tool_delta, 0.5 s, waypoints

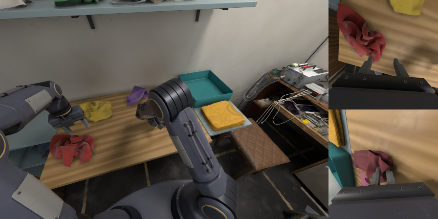R 7 621 483, 50 78 37, -63 62 -47, 16. L -403 482 319, 0 100 0, 86 0 50, 60. Base. Camera 1422, 0 73 68, 100 0 0

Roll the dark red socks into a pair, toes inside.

R499499498500500500496 L500500500 B500500500
